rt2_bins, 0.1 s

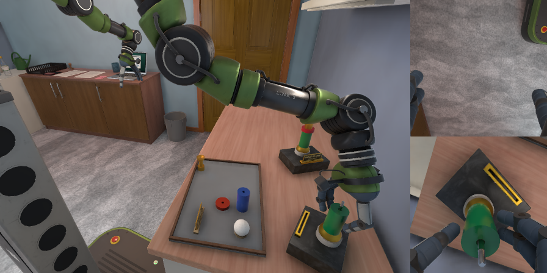R 191 -736 128, 2 1 -100, 77 64 2, 44, tips 0 -31 145, 12 30 147, -12 30 147. L 632 291 223, 0 0 -100, -100 0 0, 126, tips 0 75 145, 12 -74 147, -12 -74 147. Base. Camera -232 -612 535, 77 39 -50, 44 -90 -2

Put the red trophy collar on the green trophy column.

0 126 134 133 128 128 128 150 128 128 128 128 128 128 128 128 128 128 128 128 128 128 128 0 128 128 128 128 128 128 128 128 128 128 128 128
